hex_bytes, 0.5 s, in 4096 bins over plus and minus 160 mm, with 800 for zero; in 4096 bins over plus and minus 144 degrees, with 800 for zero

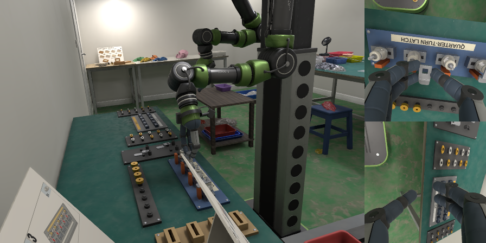R 52 260 1296, -42 88 -22, -78 -48 -40, 26, tips 0 -22 145, 12 21 147, -12 21 147. L 7 361 787, -1 100 5, 32 5 -95, 14, tips 0 16 145, 12 -16 147, -12 -16 147. Base. Camera 450, -2 31 95, 100 6 0

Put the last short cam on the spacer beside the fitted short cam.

804802801800800800CC28008008008008008008008008007E697B892800800800FFF800800800800800800800800800800800800
